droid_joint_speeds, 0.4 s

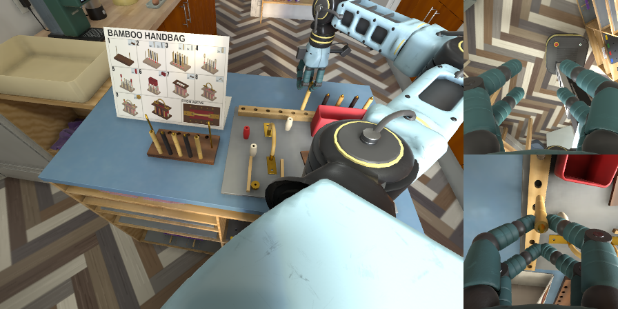R joints 83 110 -83 87 -88 91 27, 275 -647 159, 0 0 -100, -64 77 0, 7, tips 18 -11 130, 19 12 130, -19 5 127, -19 -5 127. L joints 155 67 -118 116 -54 109 -41, 342 278 370, 0 0 -100, 0 -100 0, 40, tips 19 28 131, 19 -28 131, -19 -28 131, -19 28 131. Torso joints 757. Base. Head -51 54. Camera 97 -58 567, 37 -45 -81, -77 -63 0

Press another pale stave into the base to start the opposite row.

[0.01, -0.52, 0.05, 0.30, -0.06, 0.04, 1.56, 1.00, 0.000, 0.000, 0.000, 0.000, 0.000, 0.000, 0.000, 0.000, 0.000, 0.000, 0.000, 0.000, 0.01, 0.00, 0.01, 0.00, 0.01, 0.01, 0.00, 0.64, 0.000, 0.000, 0.000, 0.000, 0.000, 0.000, 0.000, 0.000, 0.000, 0.000, 0.000, 0.000, -0.003, 0.000, 0.000, 0.000, 0.00, 0.00]
